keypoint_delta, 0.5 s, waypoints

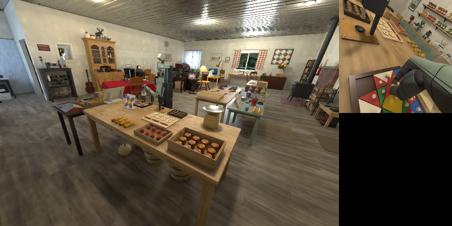R -419 672 2173, -1 100 -2, 3 -2 -100, 0, tips 20 43 148, 22 69 151, 8 53 81, -14 50 71. Base. Camera 756, 1 38 92, 100 -3 0

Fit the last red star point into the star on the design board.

R467508589500500501498500501t501505499i501495499m500500500r500500500 B499500500
